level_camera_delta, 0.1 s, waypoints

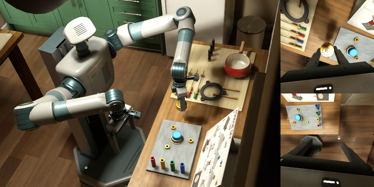R -228 1248 876, 0 100 0, -48 0 -88, 128. L 32 1466 1227, 0 100 1, 16 1 -99, 57. Base. Camera 1588, -10 74 67, 99 13 0

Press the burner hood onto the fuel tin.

R500500500500500500500 L475503405499500501490 B500500500
